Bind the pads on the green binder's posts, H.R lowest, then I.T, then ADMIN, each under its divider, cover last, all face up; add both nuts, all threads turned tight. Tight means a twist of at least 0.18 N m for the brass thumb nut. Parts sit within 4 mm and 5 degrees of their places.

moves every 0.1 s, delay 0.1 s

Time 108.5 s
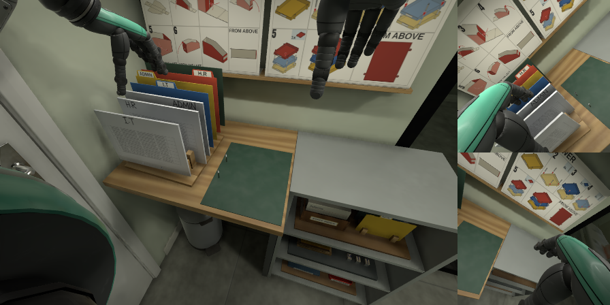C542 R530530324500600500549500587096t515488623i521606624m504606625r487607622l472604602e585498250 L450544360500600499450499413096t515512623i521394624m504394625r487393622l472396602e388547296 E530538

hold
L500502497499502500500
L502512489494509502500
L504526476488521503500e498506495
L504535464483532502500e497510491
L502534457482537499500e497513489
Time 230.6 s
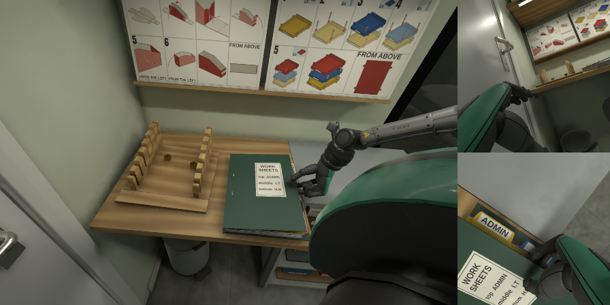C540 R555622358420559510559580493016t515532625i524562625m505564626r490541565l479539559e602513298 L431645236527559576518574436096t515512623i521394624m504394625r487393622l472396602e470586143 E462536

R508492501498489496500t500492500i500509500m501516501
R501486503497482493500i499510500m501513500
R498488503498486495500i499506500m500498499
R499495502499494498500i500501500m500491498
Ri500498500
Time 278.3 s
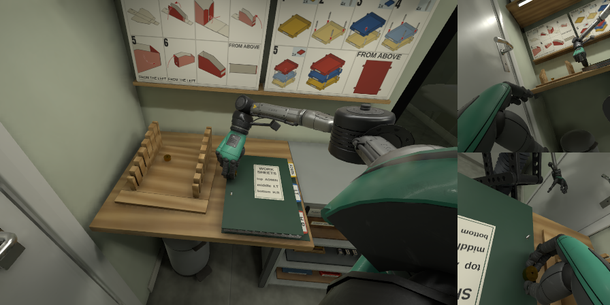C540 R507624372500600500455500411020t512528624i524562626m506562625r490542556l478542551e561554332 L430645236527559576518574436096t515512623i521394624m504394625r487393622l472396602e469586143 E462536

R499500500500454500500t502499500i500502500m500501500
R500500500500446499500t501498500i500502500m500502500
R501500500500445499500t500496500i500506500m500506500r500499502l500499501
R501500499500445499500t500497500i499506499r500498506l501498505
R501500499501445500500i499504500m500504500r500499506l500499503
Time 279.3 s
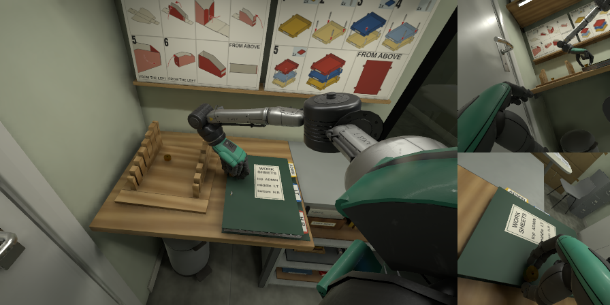C540 R508624372500600500599500483030t515524624i524570625m506569625r490540564l478540558e550548335 L431645235527559576518574436096t515512623i521394624m504394625r487393622l472396602e470585143 E462536

R500500500500446500500r500500502
R500500500500446499500
R500500500500446499500l501499501
R500500500500446500500
R501500501500446500500
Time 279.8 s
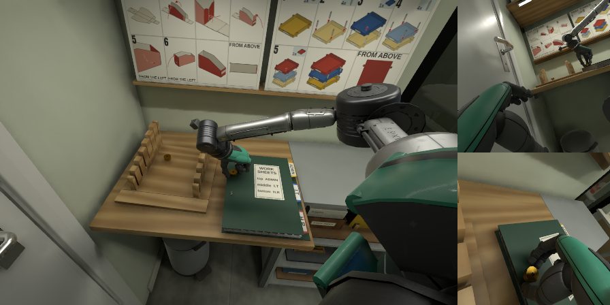C540 R508624372500600500570500572030t515524624i524570625m506569625r490540566l479539560e566544332 L431645235527559576518574436096t515512623i521394624m504394625r487393622l472396602e470585143 E462536

R501499501500445500500
R500499500500455500500
R500499500501475501500
hold
hold
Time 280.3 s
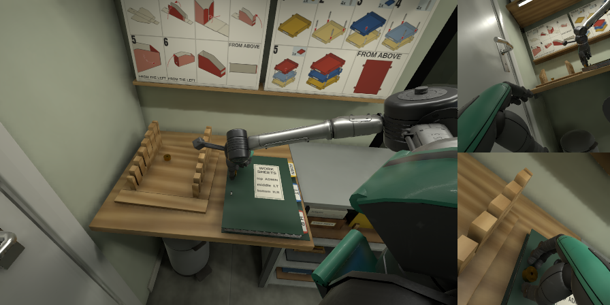C540 R507624372500600500515500599030t515524624i524570625m506569625r490540566l479539560e580542326 L430645236527559576518574436096t515512623i521394624m504394625r487393622l472396602e470586143 E462536

hold
hold
R501500500
R502501500
hold
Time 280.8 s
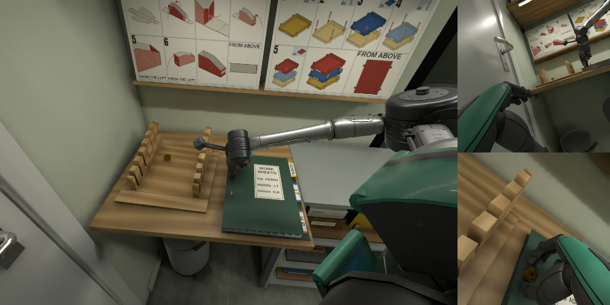C540 R508624372500600500516500599030t515524624i524570625m506569625r490540566l479539560e580542325 L431645236527559576518574436096t515512623i521394624m504394625r487393622l472396602e470585143 E462536

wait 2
Rt500501500i500499500
R501501499t500506499i500497499m500498500r500500499l500500499
Rt501513497i499493498m500495498r500500497l500500498
Rt502520494i499490497m500491497l501500497
Rt502520494i499491498m499492497r500500497
Ri499492498m499494498r500500497l501501497
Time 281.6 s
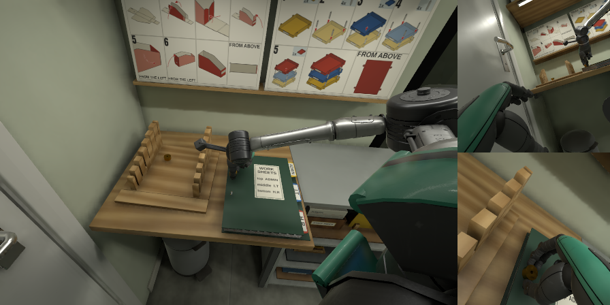C540 R508625371500600500516500599018t516530623i523564624m506562623r490540563l479539557e580542325 L431645236527559576518574436096t515512623i521394624m504394625r487393622l472396602e470586143 E462536

Rt501518494i499491498m500496499r500500497
R501500502500503500500t501519494i499490498r500500497l500500498
R501500502500520500500r500501497l500500498e483498510
R500500501500538500500t502519494l500500498
R500500501500548499500m500496499r500501498l500501498
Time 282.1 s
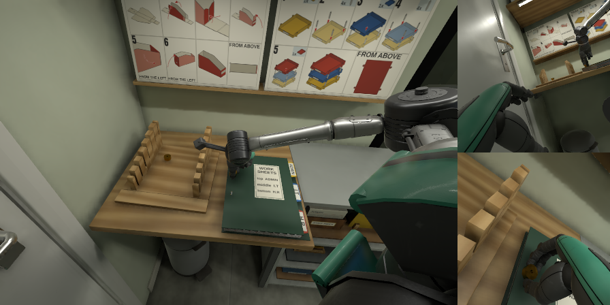C540 R508624371499600500533500594016t514531623i524563625m506561623r490541559l479539554e574542329 L430645236527559576518574436096t515512623i521394624m504394625r487393622l472396602e470585144 E462536

R500500501499551499500t506519494r500501498
R500500500499551500500
R500500500500548500500
R500500500500531499500t509519494r499501499l500501499
R500500500500513499500
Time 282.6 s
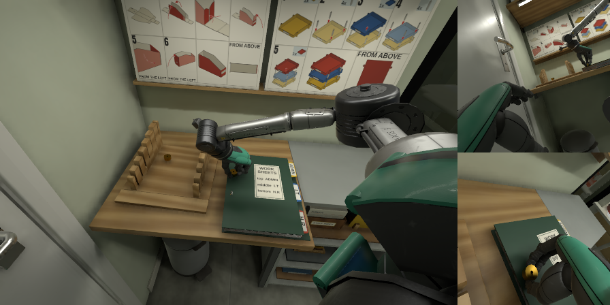C540 R508625371500600500592500539015t511531623i524563625m506561623r490542557l479540552e558546334 L431645236527559576518574436096t515512623i521394624m504394625r487393622l472396602e470585143 E462536

Rt510519494l500501499
R501500500500501500500
R501500500500504500500
R500500501500519500500t510519493i498490496m499495498r500501500
R500500501500536500500
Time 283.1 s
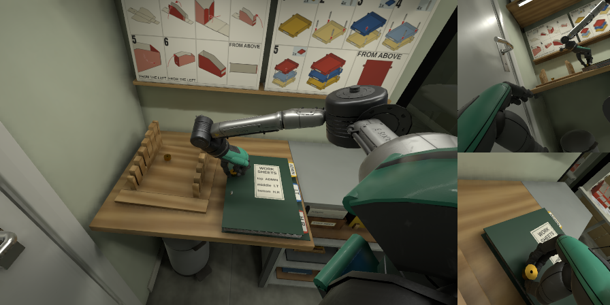C540 R508625371500600500595500531016t512531623i524563625m506561623r490542556l478542551e556546335 L431645236527559576518574436096t515512623i521394624m504394625r487393622l472396602e470585143 E462536

R500500501499545500500
R500500501499544500500t512519494m500497499
R501500501500529500500
R501499500500513500500
hold
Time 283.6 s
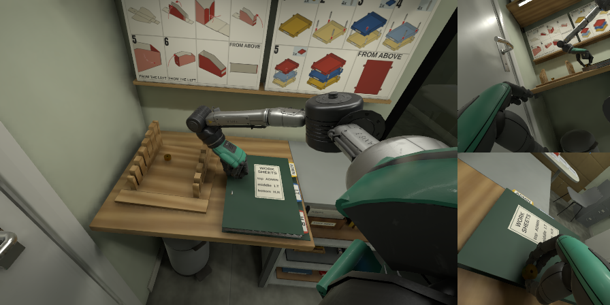C540 R508625371500600500596500470014t512532623i525564625m505560623r490543556l478542551e549550335 L431645235527559576518574436096t515512623i521394624m504394625r487393622l472396602e470585143 E462536

Rt511519493i497488496
R501500501500504500500
R501500501500519500500
R501500501500536500500t512519493
R501500501500545500500
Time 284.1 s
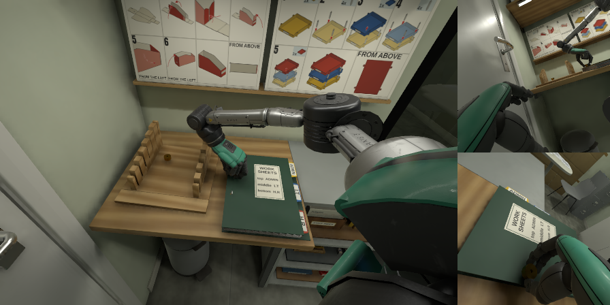C540 R507625371500600500592500461015t514532623i524564625m505559623r490543556l478542551e548550335 L431645236527559576518574436096t515512623i521394624m504394625r487393622l472396602e470585143 E462536

R501500501500544500500
R502499501500529500500
R502499501500513500500
hold
hold
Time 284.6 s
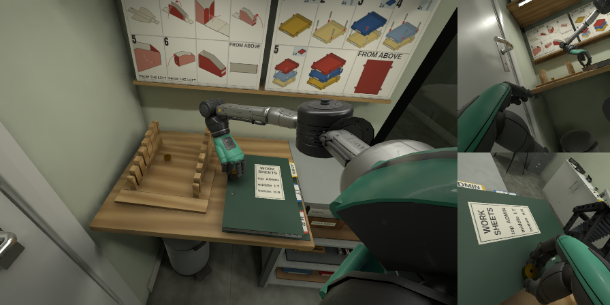C540 R507625372500600500557500418015t514532623i524564625m506559623r490543556l478542551e545553335 L431645235527559576518574436096t515512623i521394624m504394625r487393622l472396602e470585143 E462536

R501500500500519500500t513519493i497486495
R502500501500538500500e507500499
R502500501500548500500
R503499502499546500500t510517493i498488496
R504499501499531501500t507518493i498487496m500497499
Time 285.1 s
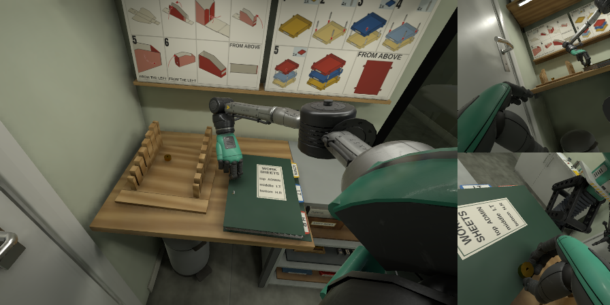C540 R507625372500600501520500402011t518534623i523562624m506557622r490543556l478542551e548554334 L431645236527559576518574436096t515512623i521394624m504394625r487393622l472396602e470586143 E462536

Rt496512496i500497500
Ri501498501m500497500
Rt497510497i501497500m500498500
Ri500495499m500498500
Rt499500500i500500499m500503501r500499502l500499501
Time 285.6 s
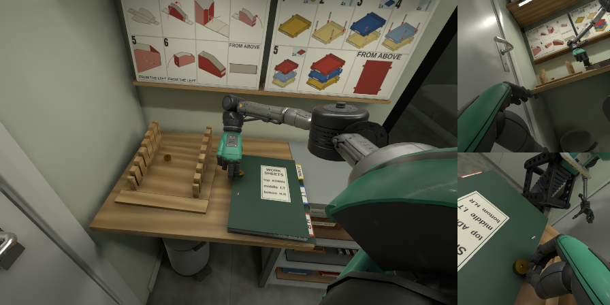C540 R508625372500600500493500400000t518546620i523556624m506554621r490543556l478542551e552554334 L431645236527559576518574436096t515512623i521394624m504394625r487393622l472396602e470586143 E462536

Rt498485503i500509501m501512503r500499503l501498506
Rt497476505i501516502m501518504r500498508l501498505
Rt498478504i501516502m501515503r500498507
Ri501508501m500508501l500500502
Ri500503500r500500502
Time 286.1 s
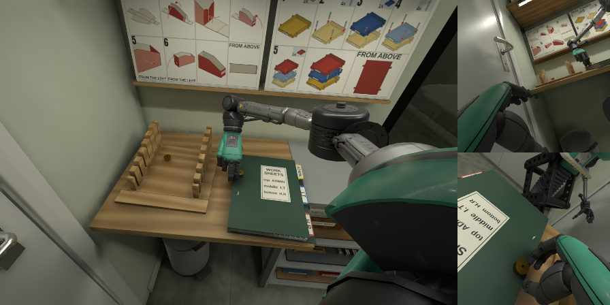C540 R508625372500600500493500400029t515526624i524570625m507570625r490541563l479539556e552554334 L430645236527559576518574436096t515512623i521394624m504394625r487393622l472396602e470586143 E462536

Rr500500502l500500502
hold
Rl500500502
Rt500499500m500501500l501500501
Rl501500501
hold
R500499500
R500497500
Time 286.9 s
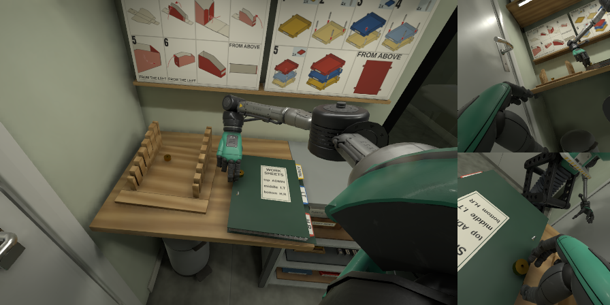C540 R508625372500600500493500400038t515520625i524573625m506573625r490540566l479539559e552554334 L430645236527559576518574436096t515512623i521394624m504394625r487393622l472396602e470586143 E462536

R500490500
R500481500500499500500
R498473500500492500500
R497470501500482500500
R493469502500472500500
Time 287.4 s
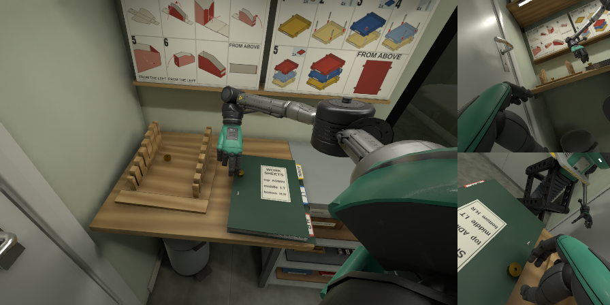C540 R507617372499600500500500400038t515520625i524573625m506574625r490540566l479539559e553552334 L430645236527559576518574436096t515512623i521394624m504394625r487393622l472396602e470586143 E462536

R490470502500466499500e479482505
R486473503500463499500e474475505
R483475505500463500500e471469504
R480477507500463500500e469470501
R477481508501463500500e467474500
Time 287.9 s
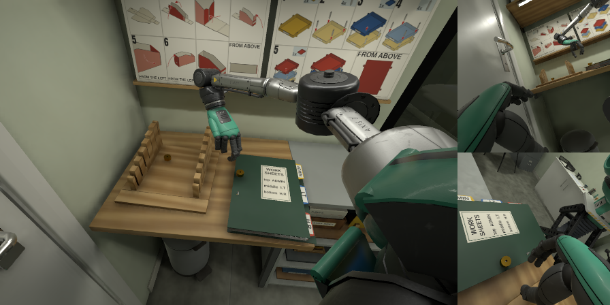C540 R500601375499600500563500422038t515520625i524573625m506574625r490540566l479539559e539538337 L431645236527559576518574436096t515512623i521394624m504394625r487393622l472396602e470586143 E462536

R473485508501463500500e467477497
R471487509500463500500e468482495
R470489510500462500500e470487495
R468493511500462500500
R467496511501463500500
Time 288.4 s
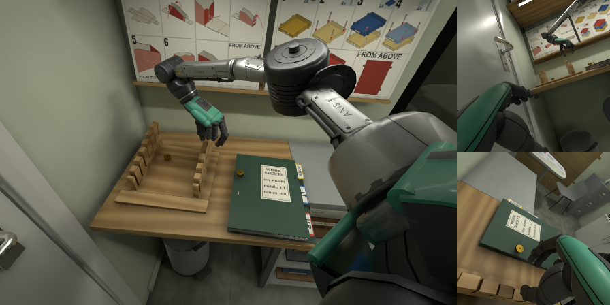C540 R485595380500600499597500478038t515520625i524573625m506574625r490540566l479539559e524529334 L431645236527559576518574436096t515512623i521394624m504394625r487393622l472396602e470586143 E462536

R467498511501463500500
R467502511501463500500
R467505511500462500500
R467508511500462501500
R468511511500462501500
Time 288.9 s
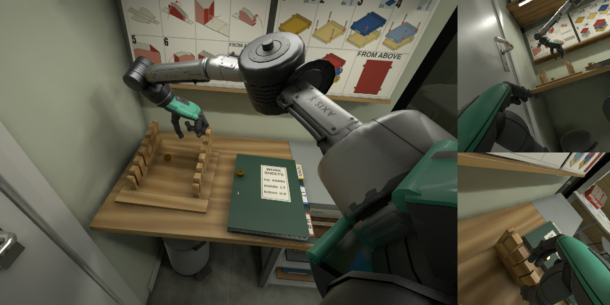C540 R470595385501600499593499537038t515520625i524573625m506574625r490540566l479539559e517528332 L431645236527559576518574436096t515512623i521394624m504394625r487393622l472396602e470585143 E462536

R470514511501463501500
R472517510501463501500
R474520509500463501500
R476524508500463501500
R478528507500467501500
